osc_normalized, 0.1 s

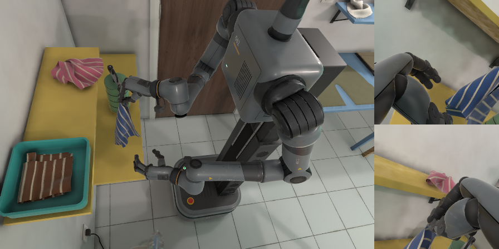R 504 -61 357, 54 -9 -83, 69 -53 50, 0, tips 16 40 124, 24 49 124, 6 46 124, -14 43 56. L 429 93 186, 32 -90 -29, -94 -33 -3, 57, tips 17 -10 124, 27 -84 125, 6 -84 125, -13 -41 66. Base. Camera 456 503 1026, -21 -53 -82, -97 18 14

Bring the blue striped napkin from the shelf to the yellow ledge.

[0.009, -0.003, -0.001, -0.007, -0.015, -0.041, 1.00, 0.000, 0.000, 0.000, 0.000, 0.000, 0.000, 0.000, 0.000, 0.000, 0.000, 0.000, 0.000, -0.010, -0.015, -0.005, -0.011, 0.007, 0.019, -0.20, 0.000, 0.000, 0.000, 0.000, 0.000, 0.000, 0.000, 0.000, 0.000, 0.000, 0.000, 0.000, 0.000, 0.000, 0.000]
